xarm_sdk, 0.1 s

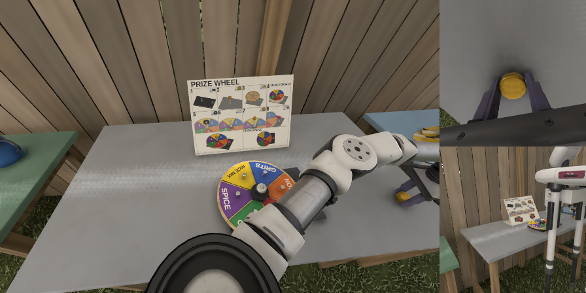R 450 -652 23, 1 1 -100, 94 -33 0, 36. Base. Camera 249 -7 549, 68 -6 -73, -9 -100 0
arm.set_servo_cartesian([450.4, -652.2, 23.3, 179.7, -0.6, 70.5])
arm.set_gripper_position(282)
base.move(0.0, 0.0, 0.0)

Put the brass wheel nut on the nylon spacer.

arm.set_servo_cartesian([450.6, -649.2, 31.3, 179.7, -0.6, 71.5])
arm.set_gripper_position(196)
base.move(-0.1, -0.2, 0.0)
